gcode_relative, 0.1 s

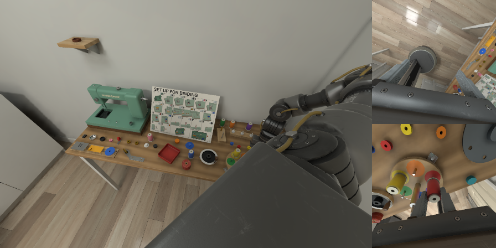R 165 -559 91, -12 25 -96, -90 -43 0, 30. L 380 280 481, 0 0 -100, 78 -62 0, 110. Base. Camera 112 -50 739, 53 -43 -73, -63 -78 0

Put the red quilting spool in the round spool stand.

T1 G91 G1 X0.0 Y0.0 Z-2.4 A0.0 B0.0 C0.0 S20.9
